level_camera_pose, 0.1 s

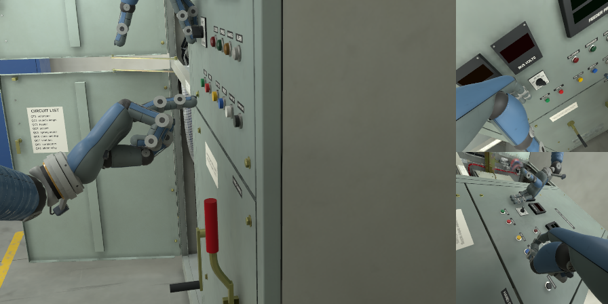R -94 284 953, 97 21 11, 12 -84 53, 0, tips 56 123 151, 50 176 193, 9 64 104, -18 60 95. L -191 102 1342, 0 100 0, -98 0 -19, 154, tips 27 17 196, 37 -167 198, 7 -168 200, -22 -169 194. Camera 1489, -1 30 95, 100 3 0
R477571488597521511512416553000t500500500i500500500m500500500r500500500 L452525585500600500402500481154t500500500i500500500m500500500r500500500

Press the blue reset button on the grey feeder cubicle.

R479572488
